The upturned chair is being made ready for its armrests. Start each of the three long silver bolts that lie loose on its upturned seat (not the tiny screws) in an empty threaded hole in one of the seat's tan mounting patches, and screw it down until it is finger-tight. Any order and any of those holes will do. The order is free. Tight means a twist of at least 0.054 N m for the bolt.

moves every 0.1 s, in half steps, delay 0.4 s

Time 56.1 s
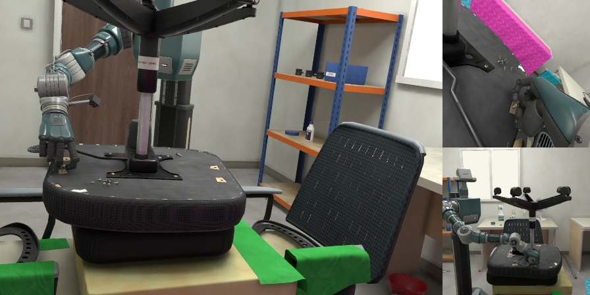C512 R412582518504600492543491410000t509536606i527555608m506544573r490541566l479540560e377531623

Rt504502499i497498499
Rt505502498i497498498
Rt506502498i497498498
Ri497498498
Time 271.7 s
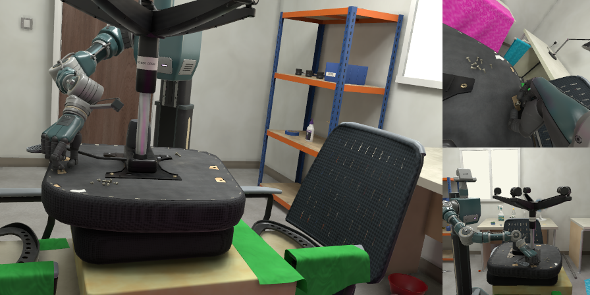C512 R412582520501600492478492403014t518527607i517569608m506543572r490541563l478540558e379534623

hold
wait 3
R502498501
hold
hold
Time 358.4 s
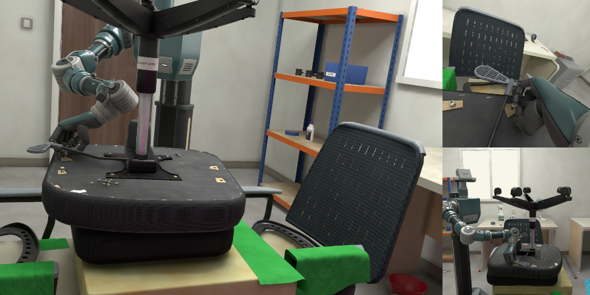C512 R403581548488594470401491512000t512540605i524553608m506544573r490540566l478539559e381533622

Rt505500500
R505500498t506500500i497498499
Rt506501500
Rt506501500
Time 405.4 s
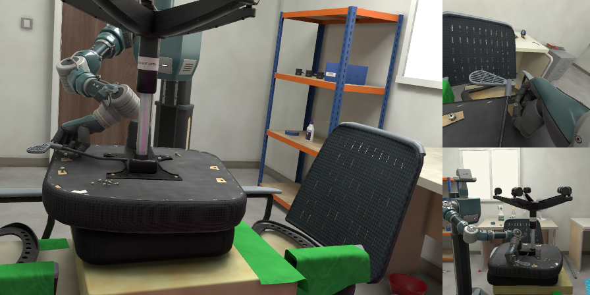C512 R404582546481591463405492529000t517536606i520556608m507544574r490541567l478540560e385533620

Rt498498500i502503500
Rt493500500i506500500
Rt491502500i509497500
Rt491502500
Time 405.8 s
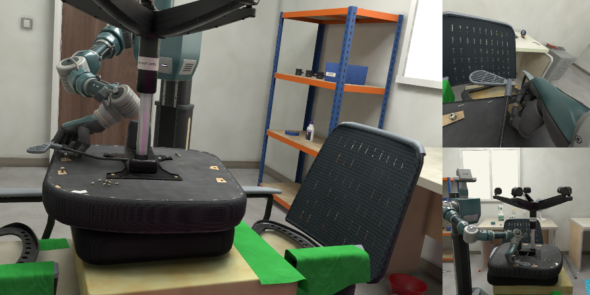C512 R404582546481591463405492529004t519533605i518560608m507544574r490541567l478540560e385533620

Rt496503500i503496500
Rt501504500i499495499
Rt504506499i496493498
Rt505505499
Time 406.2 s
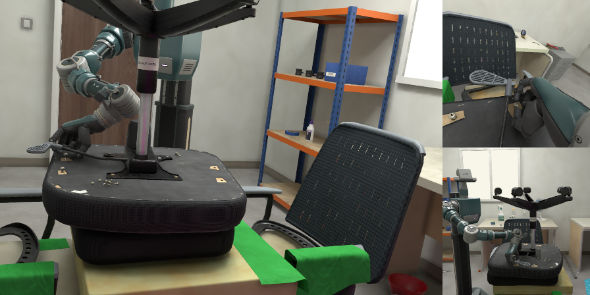C512 R404582546481591463405492529002t509534605i527558608m507544574r490541567l478540560e386533620

hold
Rt503502499
Rt504501499i497497498
Ri496497498
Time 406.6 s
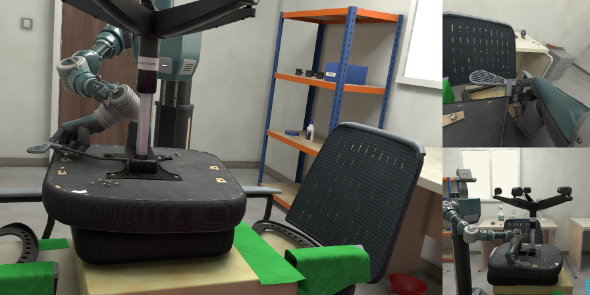C512 R404582546481591463405492529000t511539605i525554608m507544574r490541567l478540560e385533620

Rt505501499i496498498
Rt506502499i497497498
Ri498497498
Rt505503498i498497498
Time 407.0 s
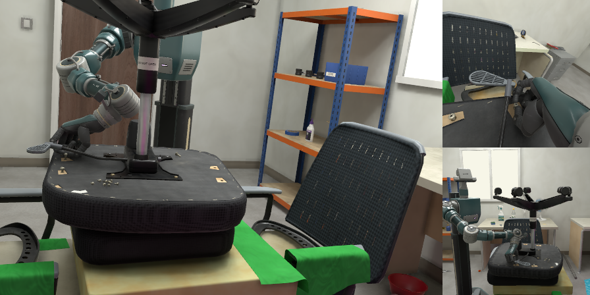C512 R403582546481591463405492529000t513537606i523555608m507544574r490541567l478540560e385533620

Rt503499500i498501500
Rt503498500i499503500
Rt502497500i500505500
Rt500498500i501504500
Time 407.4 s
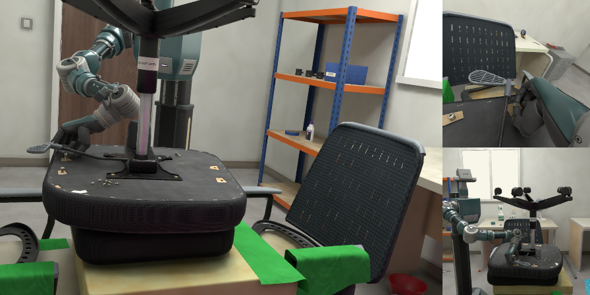C512 R404582546481591463405492529000t516536606i519556608m507544574r490541567l478540560e385533620

Rt495499500i504502500
Rt491501500i508498500
Rt490502500i508496500
Rt494502500i505496500
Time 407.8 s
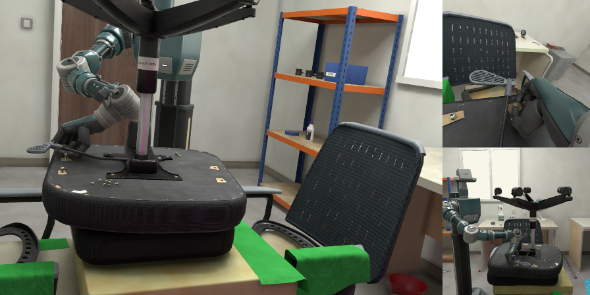C512 R404582546481591463405492529004t518533606i519561608m507544574r490541567l478540560e386533620

Rt499504499i500495499
Rt503505499i497494498
Rt505506499i496494498
Rt504503500
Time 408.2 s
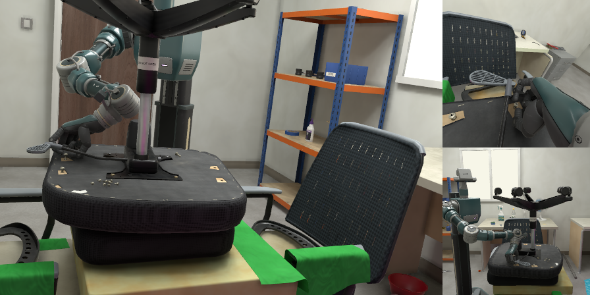C512 R404582546481591463405492529001t508535606i528557608m507544574r490541567l478540560e385533620

hold
Rt504502499i497497498
Rt505501499
Ri496498498
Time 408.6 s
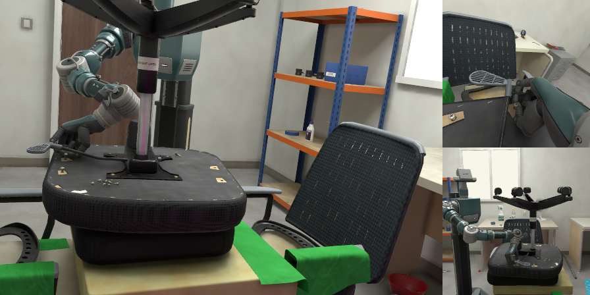C512 R404582546481591463405492529000t511539605i525554607m507544574r490541567l478540560e385533620

Rt506502498
Ri497497498
Rt505503498
hold
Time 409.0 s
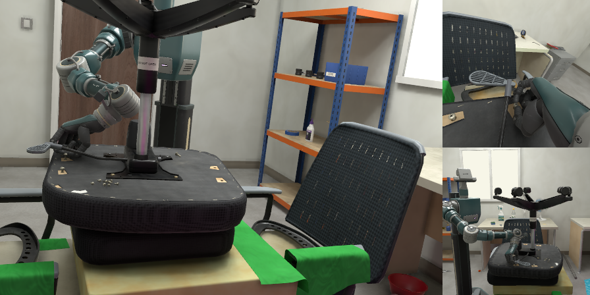C512 R404582546481591463405492529000t513537606i523555608m507544574r490541567l478540560e385533620

Rt503499500i499502500
Rt502497500i499505500
hold
Rt497498500i503503500
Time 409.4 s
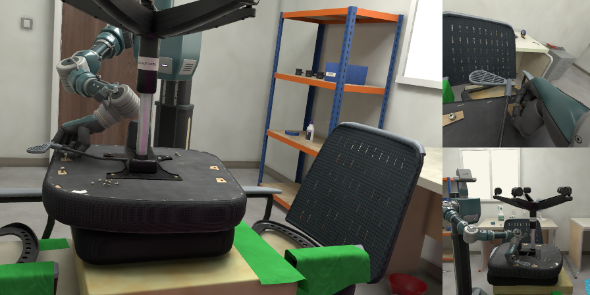C512 R404582546481591463405492529000t517536605i519556608m507544574r490541567l478540560e385533620

Rt493500500i507500500
Rt490502500i509497500
Rt492503500i506496500
Rt497503500i502495500
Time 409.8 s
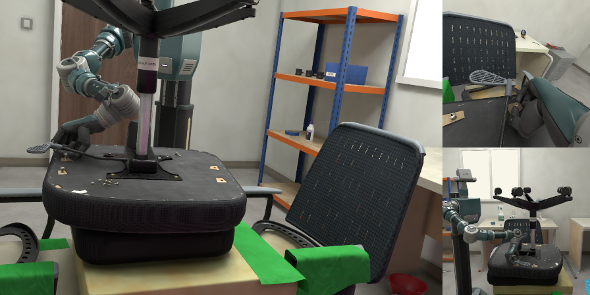C512 R404582546481591463405492529004t518533605i519560608m507544574r490541567l478540560e386533620

Rt502505499i498494499
Rt504506499i496494498
Rt504504499
Rt503502500
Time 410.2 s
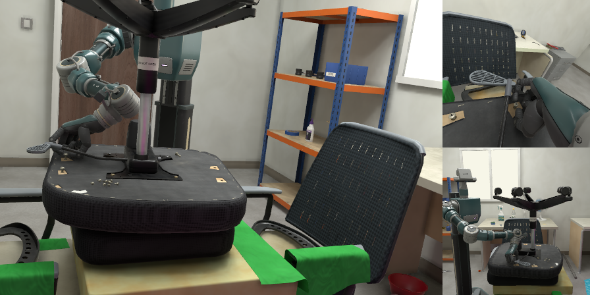C512 R404582546481591463405492529000t508535606i528556608m507544574r490541567l478540560e385533620

Rt504502499i498497498
Rt504501499i497497499
Rt504501499i496498499
Rt505501499i496498498
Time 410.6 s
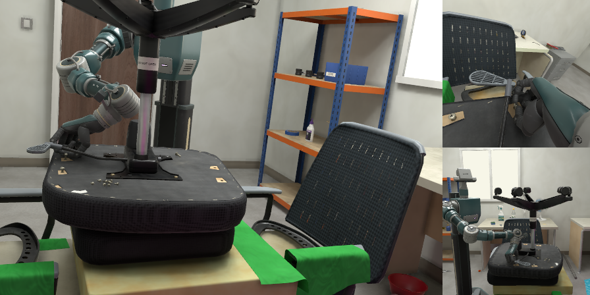C512 R404582546481591463405492529000t511538605i525554607m507544574r490541567l478540560e385533620

Rt505502499
Rt505503498i497497498
Rt504503498
Rt503499500i499501500
Rt502498500i500504500
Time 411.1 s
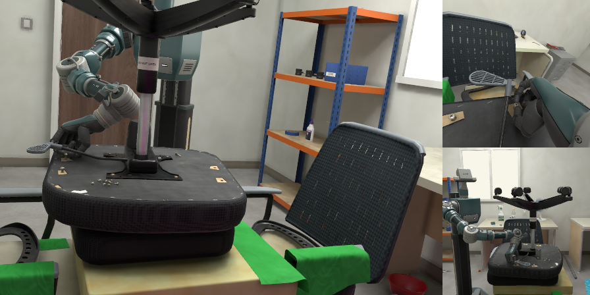C512 R404582546481591463405492529000t514536606i521555608m507544574r490541567l478540560e385533620

Rt501497500i499505500
Rt498498500i501503500
Rt494499500i505501500
Rt491501500i509498500
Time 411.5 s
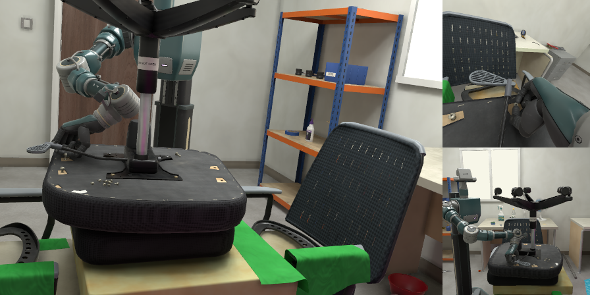C512 R404582546481591463405492529001t518535606i519557608m507544574r490541567l478540560e385533620

Rt491502500i508496500
Rt495503500i504496500
Rt500505499i499495499
Rt504506499i497494498
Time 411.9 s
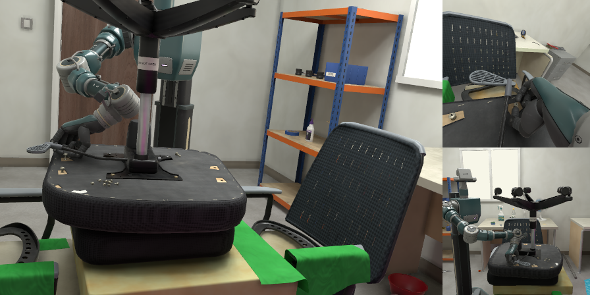C512 R404582546481591463405492529005t515533606i522560608m507544574r490541567l478540560e385533620

Rt504506499i496494498
Rt504503500
hold
Rt504501499i497497498
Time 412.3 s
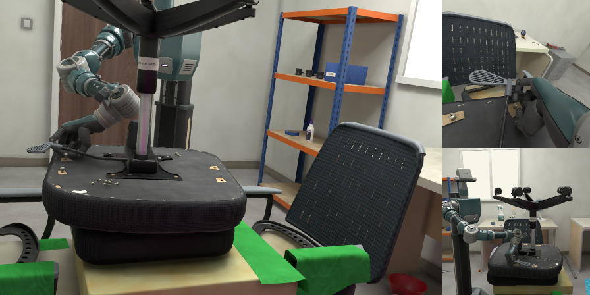C512 R404582546481591463405492529000t509537605i527555608m507544574r490541567l478540560e385533620

Rt505501498i497498498
Rt505501498i496498498
Rt505502498
R502500501t505503498i497497498
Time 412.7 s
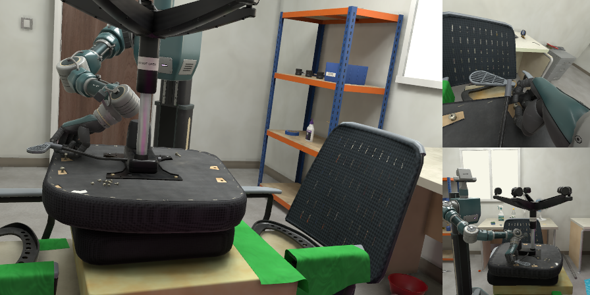C512 R404582546481591463405492529000t511539606i525554608m507544574r490541567l478540560e385533620

hold
hold
Rt502499500i499502500
Rt502497500i499505500
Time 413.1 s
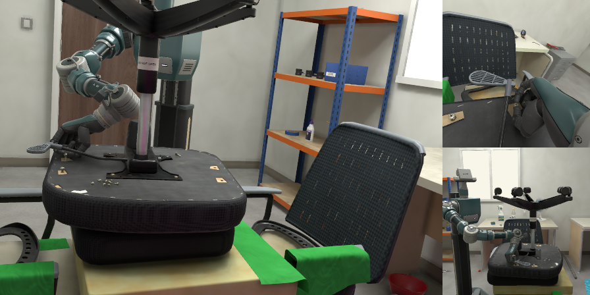C512 R404582546481591463405492529000t515536605i521555608m507544574r490541567l478540560e385533620

Rt500497500i500505500
Rt496498500i504502500
Rt492500500i508499500
Rt491502500i509496500
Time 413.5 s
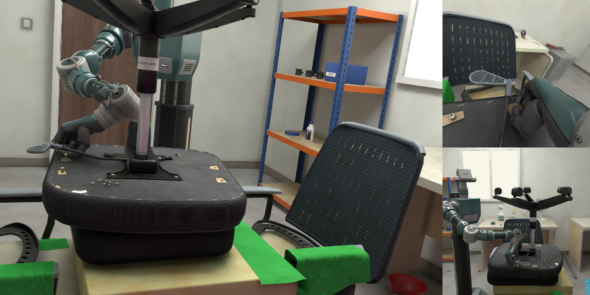C512 R404582546481591463405492529000t518535605i518557608m507544574r490541567l478540560e386533620

Rt493503500i505496500
Rt498504500i501495500
Rt502505500i497494499
Rt505506499i496494498
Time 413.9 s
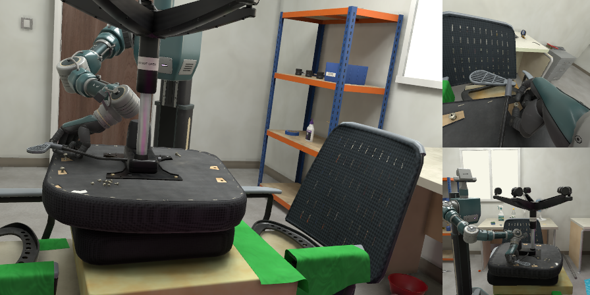C512 R404582546481591463405492529004t513533605i524560608m507544574r490541567l478540560e386533620

hold
Rt503502499
Rt504502499
Ri497498498
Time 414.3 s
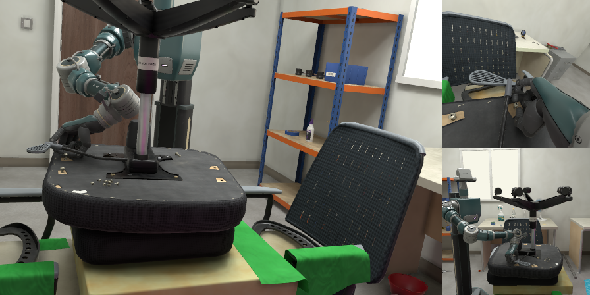C512 R404582546481591463405492529000t510538606i526553608m507544574r490541567l478540560e385533620

Rt505501499i496498498
Rt506501499i496498498
Ri497497498
Rt505503498i498497498
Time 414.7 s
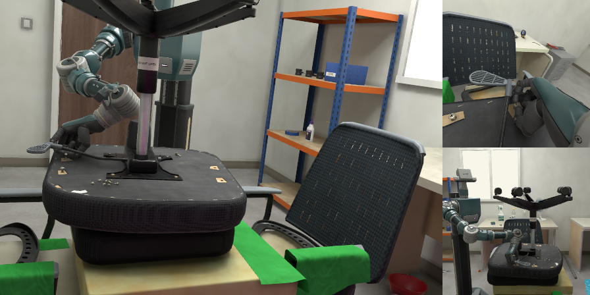C512 R404582546481591463405492529000t512538606i525554608m507544574r490541567l478540560e385533620

hold
Rt502499500i498501500
Rt502498499i499504500
Rt501497499i499505500
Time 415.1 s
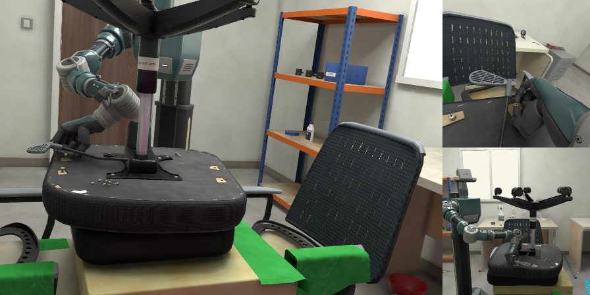C512 R404582546481591463405492529000t516536606i520556608m507544574r490541567l478540560e385533620

Rt498498500i503503500
Rt493500500i506500500
Rt490502500i508497500
Rt491502500i507497500
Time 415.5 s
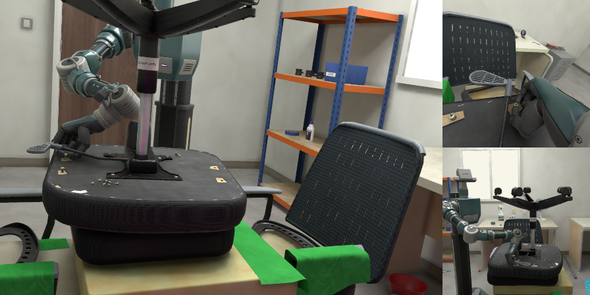C512 R404582546481591463405492529002t519534606i518558608m507544574r490541567l478540560e386533620

Rt496503500i503496500
Rt501505500i499495499
Rt504506499i496493498
Rt505505499
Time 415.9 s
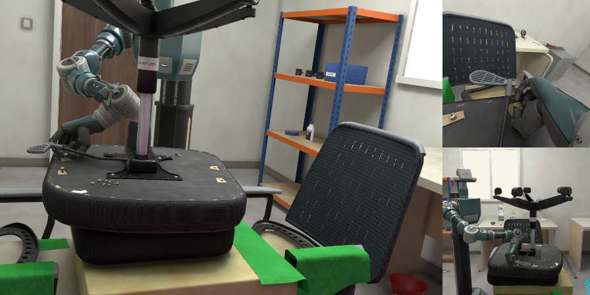C512 R404582546481591463405492529003t511534605i526559608m507544574r490541567l478540560e386533620

hold
Rt504502499i498497498
Rt504501499i497498498
Rt505501499i496498498
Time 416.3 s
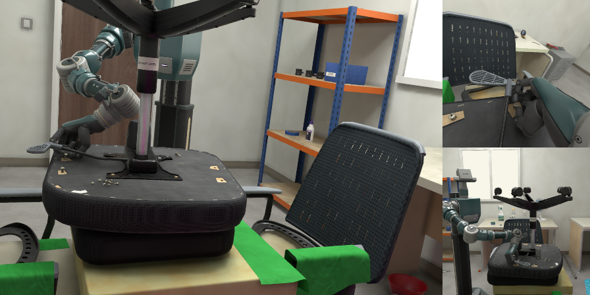C512 R404582546481591463405492529000t510539605i526553607m507544574r490541567l478540560e385533620

Ri496498498
Rt505502498
Rt505503498i497497498
Rt505503498
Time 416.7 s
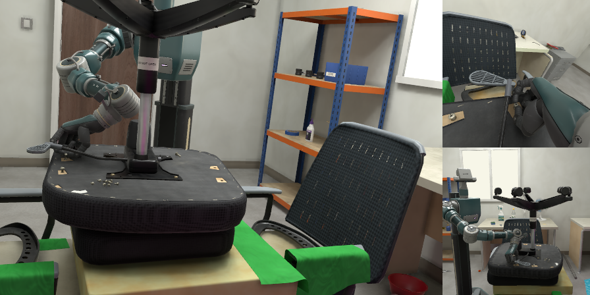C512 R404582546481591463405492529000t512538606i524554608m507544574r490541567l478540560e385533620

Rt503499500i499500500
Rt502498499i500503500
Rt501498499i499505500
Rt499498500i501504500
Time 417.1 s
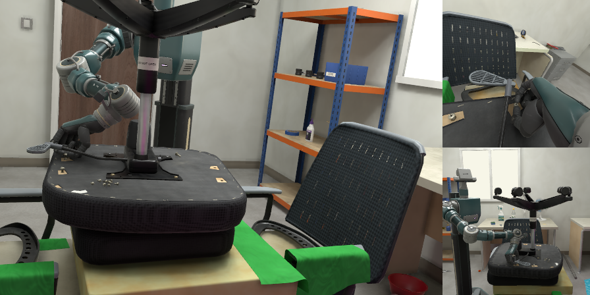C512 R404582546481591463405492529000t517536606i519556608m507544574r490541567l478540560e385533620

Rt495499500i504502500
Rt491501500i508498500
Rt490502500i508496500
Rt494503500i505496500
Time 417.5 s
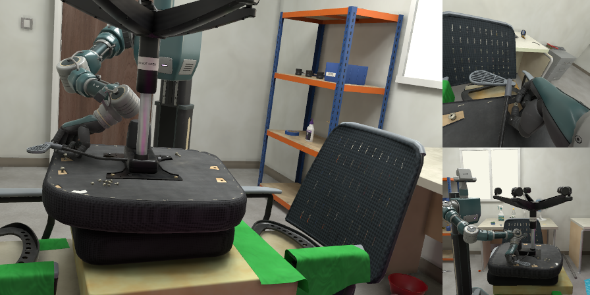C512 R404582546481591463405492529004t518533605i518560608m507544574r490541567l478540560e386533620

Rt499504500i500495499
Rt504506499i497494498
Rt505506499i496494498
Rt504503499i497496499
